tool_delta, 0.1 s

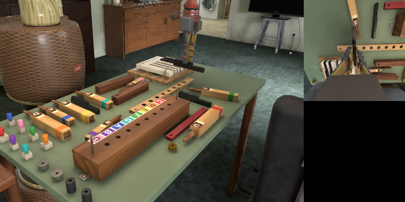R 161 332 1093, 0 100 -1, -59 -1 -81, 10. Base. Camera 468, 1 44 90, 100 -3 0

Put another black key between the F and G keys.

R439463499500498500496 B500500500
